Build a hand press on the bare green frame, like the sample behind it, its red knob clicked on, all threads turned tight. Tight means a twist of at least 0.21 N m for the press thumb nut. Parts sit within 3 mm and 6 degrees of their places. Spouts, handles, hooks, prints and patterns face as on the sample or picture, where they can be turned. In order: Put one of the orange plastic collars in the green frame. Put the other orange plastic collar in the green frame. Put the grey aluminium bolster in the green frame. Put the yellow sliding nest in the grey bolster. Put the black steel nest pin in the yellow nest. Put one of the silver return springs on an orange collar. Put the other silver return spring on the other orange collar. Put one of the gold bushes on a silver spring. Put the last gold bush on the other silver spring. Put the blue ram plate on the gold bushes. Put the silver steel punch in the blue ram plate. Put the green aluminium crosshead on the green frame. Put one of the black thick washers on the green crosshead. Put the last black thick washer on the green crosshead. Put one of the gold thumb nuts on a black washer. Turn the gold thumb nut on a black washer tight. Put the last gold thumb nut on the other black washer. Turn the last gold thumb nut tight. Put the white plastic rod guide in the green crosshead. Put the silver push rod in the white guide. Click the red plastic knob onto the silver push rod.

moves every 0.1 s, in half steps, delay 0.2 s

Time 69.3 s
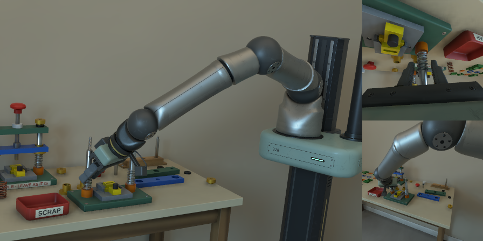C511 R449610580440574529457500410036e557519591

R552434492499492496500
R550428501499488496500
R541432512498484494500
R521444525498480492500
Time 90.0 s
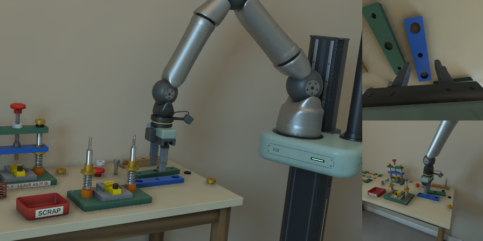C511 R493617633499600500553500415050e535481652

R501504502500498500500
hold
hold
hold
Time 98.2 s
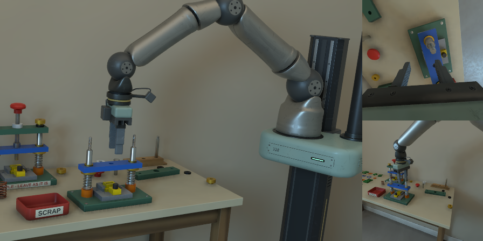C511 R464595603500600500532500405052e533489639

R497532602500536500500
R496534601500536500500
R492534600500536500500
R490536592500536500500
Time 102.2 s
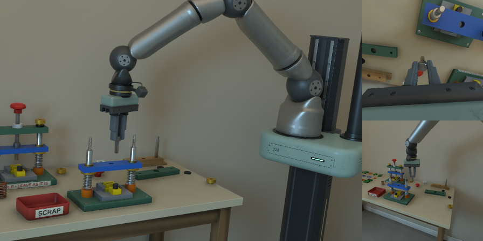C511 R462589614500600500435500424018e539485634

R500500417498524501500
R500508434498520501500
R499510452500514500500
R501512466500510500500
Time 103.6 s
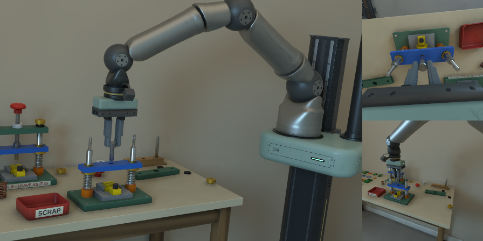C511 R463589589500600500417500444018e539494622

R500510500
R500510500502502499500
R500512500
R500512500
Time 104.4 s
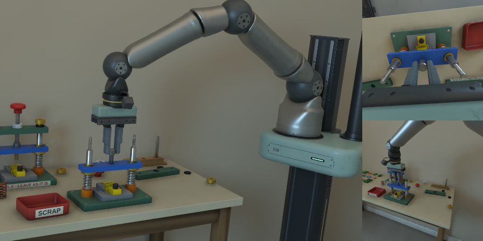C511 R463594589500600501417500444018e538496621

R500510500
R500512500
R501512502
R500510500
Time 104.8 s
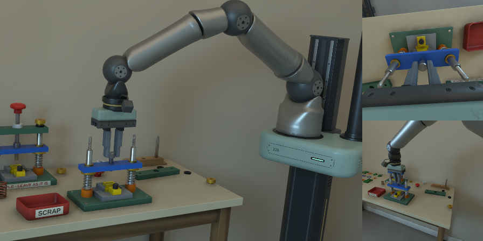C511 R463597589500600501417500444018e537498620

R500510500
R500510500
R500510500
hold
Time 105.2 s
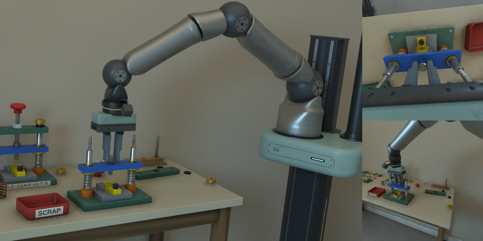C511 R463600589500600501417500444018e537499620

hold
R500500500500500500539
hold
hold
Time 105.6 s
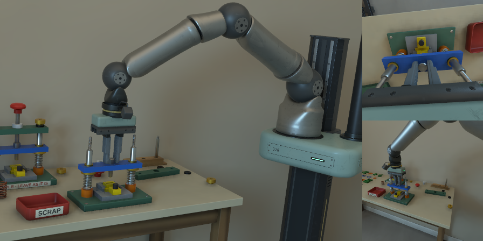C511 R463600589500600501417500444019e537499620

hold
hold
R499488502500496500500
R497472503500494500500
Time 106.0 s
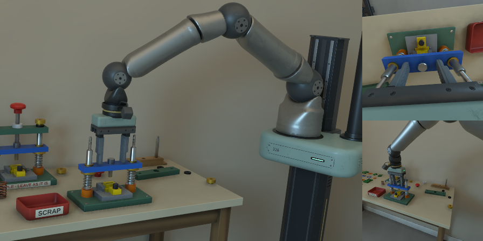C511 R463600589500600501417500444057e537499620

R494456510500486500500
R490450517500474500500
R491456529500466500500
R498464540500464500500
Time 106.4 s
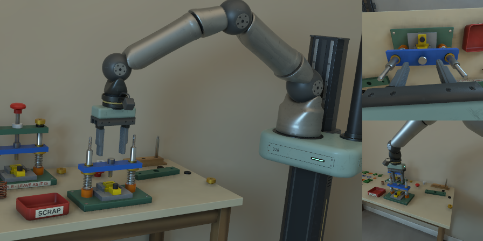C511 R462592591500600500424500435057e537495623

R509476547500464500500
R518486557500464500500e508458543
R530498564500464500500e511456549
R538506572500464500500e515456548
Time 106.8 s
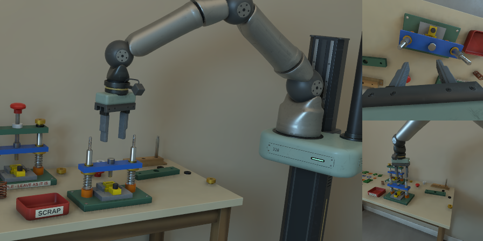C511 R463586602499600500445500417057e539487631

R546516577499464498500
R549522580499464498500
R548528578500464500500
R544532571502464499500
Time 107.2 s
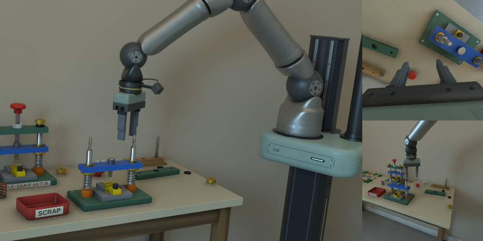C511 R473589618500600499470499405057e542478642

R538534562502464499500
R532534556500464500500
R529536552500464500500
R525538547500464500500
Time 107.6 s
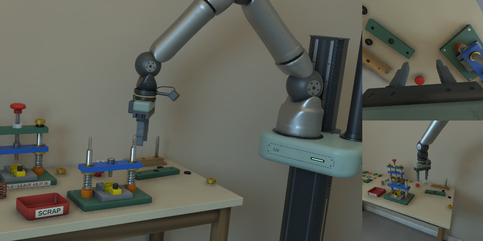C511 R481597632499600500497500400057e543474650

R522538544499464498500
R520538542502464499500
R518538536500464500500
R518538535500464500500
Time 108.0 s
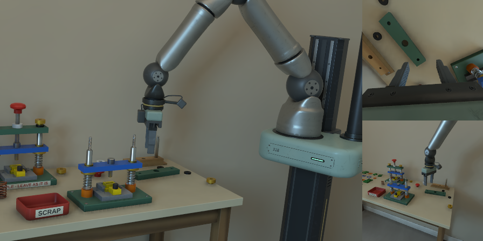C511 R486605642500600500525500403057e540475656

R516538535500466500500
R513540532500466500500
R511536526500468500500
R508530523500472500500
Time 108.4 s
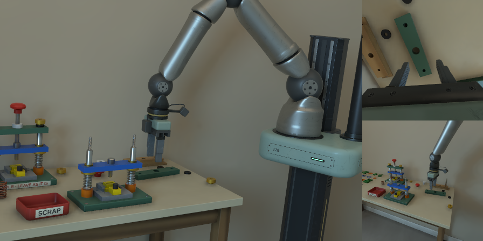C511 R490614650500600499550500413057e536478662

R507524517500478500500
R505516511500486500500
R504508507502492499500
hold
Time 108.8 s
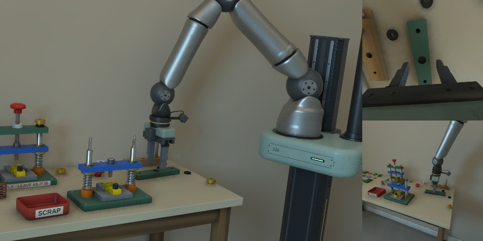C511 R491619654500600499564500423057e533481666

hold
hold
R498516501
R498530499
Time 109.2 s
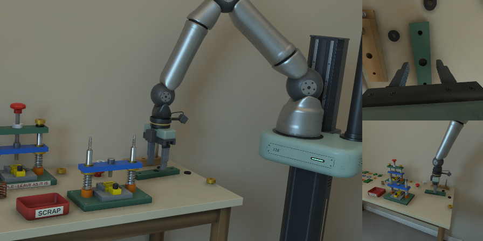C511 R491619654500600500565500424057e533481666

R499532498
R502524499
R500514500
hold
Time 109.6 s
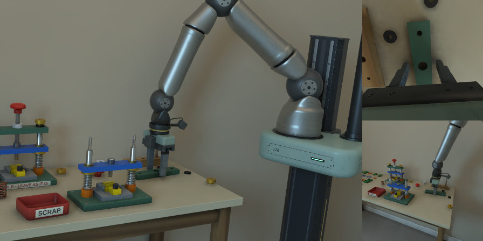C511 R491625654500600500565500424057e529485665

hold
hold
R500500500498500501460
R500500500498500501460
R500500500500500500460
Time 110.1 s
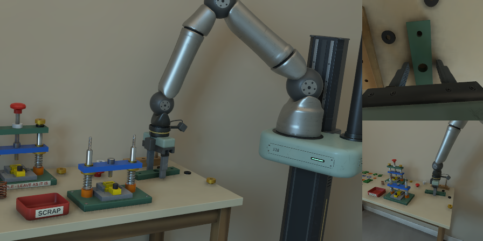C511 R491626654500600500565500424056e529486665

R500500500500500500490
R500500500500500500490
R500500500500500500490
hold
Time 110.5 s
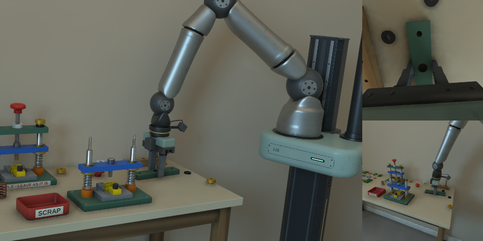C511 R491626654500600499565500424037e529486665

hold
R496484495
R492466486500502500500
R485446467
R478434450500502500500
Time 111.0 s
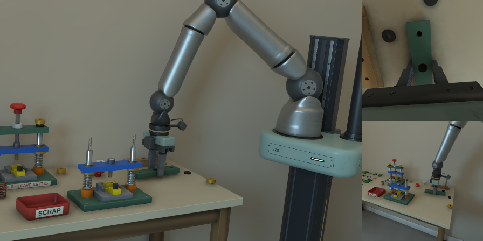C511 R490623652500600499565500424037e531484665

R475428440
R472426437500502500500
R472426435500504500500
R471428433
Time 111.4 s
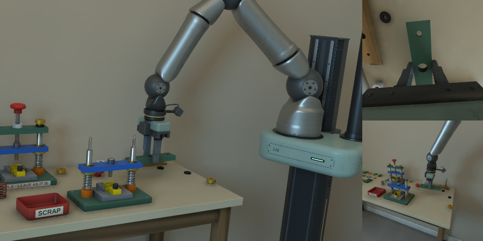C511 R485608640500600500564500423037e537477659

R469428434500502500500
R469430434500502500500
R471432431500504500500
R470434429
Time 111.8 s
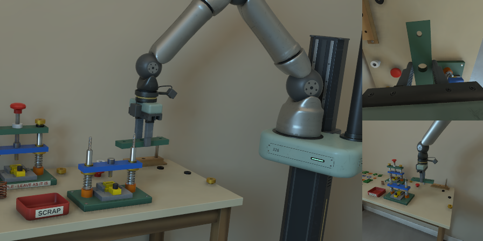C511 R479592626500600500562500421037e541474654

R467440426498504501500
R464448423
R463462419500504500500
R462478415500504500500
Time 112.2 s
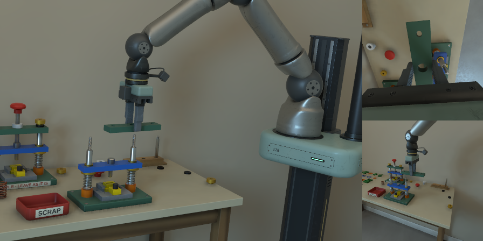C511 R472579609500600499560499420037e541476647

R467496424500504500500e471546462
R472508437500504500500
R480514458499504502500
R488514472
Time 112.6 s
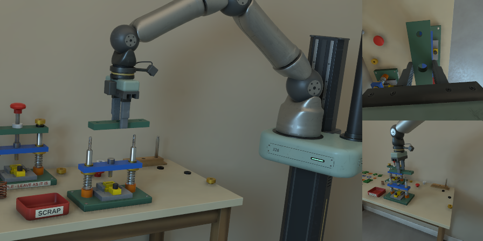C511 R465577594501600500557499418037e537484640

R494506487
hold
R500498500
hold
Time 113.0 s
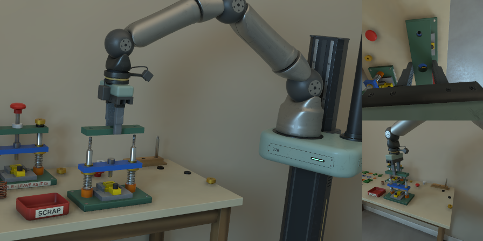C511 R463579589500600499556500417037e534489636

hold
R500500500
R501506502500502500500
R501510502
R501510502
R501510502502500499500
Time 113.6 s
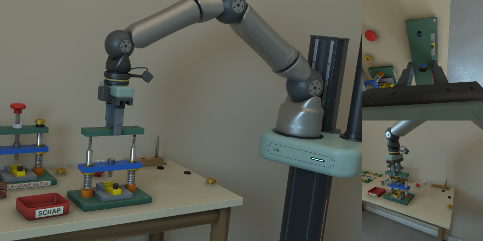C511 R463581589500600499555500417037e534489636

R500510500
R500510500
R502510499
R502510499
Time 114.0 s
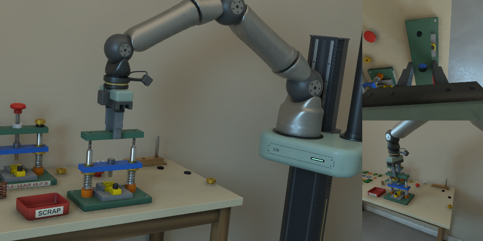C511 R463583589500600500555500417037e533491635

R500510500
R500508500
R500508500
R500510500
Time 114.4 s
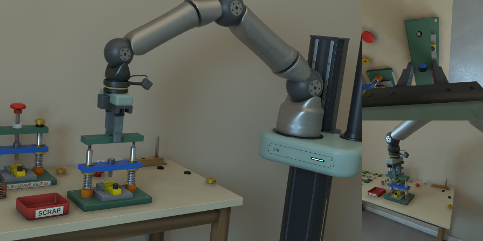C511 R463586589500600500555500417037e533492635

R500510500
R500510500
R502510499
R500510500
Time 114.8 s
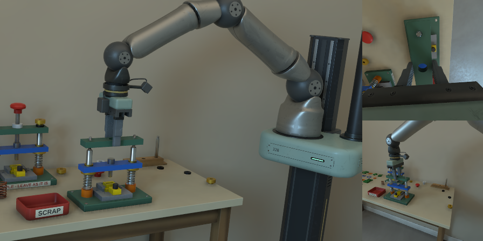C511 R463588589500600500555500417037e532492635

R500508500
R500506500
hold
hold
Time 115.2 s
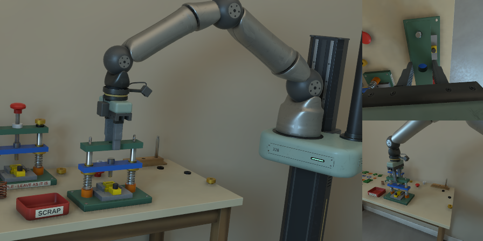C511 R463590589500600500555500417037e532493634

R500502500500500500513
hold
hold
hold
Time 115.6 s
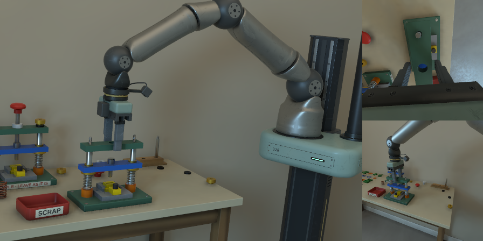C511 R463590589500600500555500417050e532493634

R501492502
R503476503500502500500
R509454512500506500500
R521438530500514500500
R532434549500524500500
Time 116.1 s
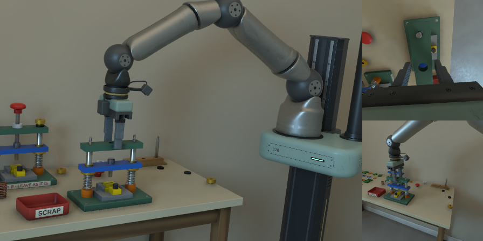C511 R464587590500600500554500416050e534490636

R545446565499530498500
R554468575499534498500
R558490582500536500500
R560508583502538499500
